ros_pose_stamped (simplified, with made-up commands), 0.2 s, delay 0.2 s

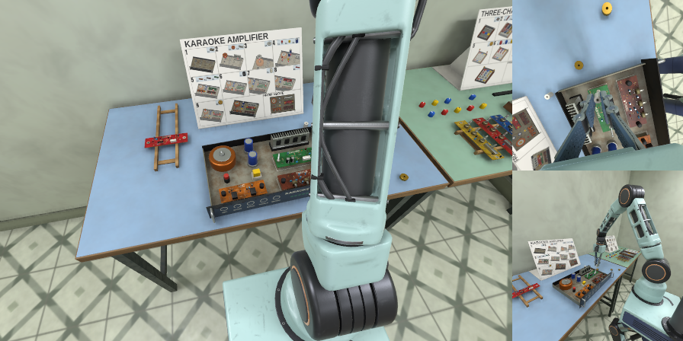R 459 -183 105, 0 -1 -100, -100 2 0, 14. Base. Camera -9 121 644, 58 -12 -81, -21 -98 0
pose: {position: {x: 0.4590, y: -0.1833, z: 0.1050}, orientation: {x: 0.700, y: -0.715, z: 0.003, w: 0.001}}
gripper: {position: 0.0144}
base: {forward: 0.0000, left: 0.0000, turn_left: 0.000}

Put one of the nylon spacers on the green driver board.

pose: {position: {x: 0.4585, y: -0.1777, z: 0.1012}, orientation: {x: 0.700, y: -0.714, z: 0.000, w: 0.000}}
gripper: {position: 0.0000}
base: {forward: 0.0001, left: 0.0000, turn_left: 0.000}
